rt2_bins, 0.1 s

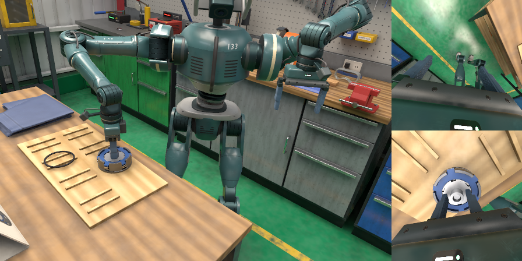R 389 -318 64, 0 0 -100, -94 -33 0, 42. L 402 255 295, 0 0 -100, 0 -100 0, 110. Base. Camera 1229 -19 644, -87 -2 -49, -7 100 7

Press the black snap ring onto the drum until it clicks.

0 129 117 134 128 128 128 155 128 128 128 128 128 128 0 128 128 128
